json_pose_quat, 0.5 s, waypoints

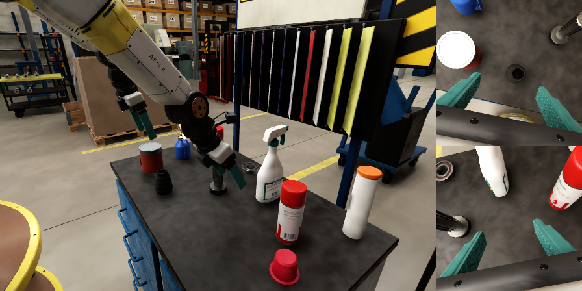R 754 -72 162, 51 3 -86, 5 -100 0, 80. L 620 239 241, 28 1 -96, 2 -100 0, 93. Camera 389 -540 514, 52 76 -39, 82 -57 -1
{"right": {"position": [0.754, -0.072, 0.162], "rotation": [0.008, -0.965, -0.022, -0.262], "gripper": 0.080}, "left": {"position": [0.620, 0.239, 0.241], "rotation": [0.003, -0.990, -0.012, -0.141], "gripper": 0.093}}

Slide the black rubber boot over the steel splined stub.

{"right": {"position": [0.734, -0.215, 0.123], "rotation": [0.000, -0.966, 0.010, -0.259], "gripper": 0.091}, "left": {"position": [0.619, 0.211, 0.121], "rotation": [0.007, -0.968, -0.021, -0.251], "gripper": 0.086}}
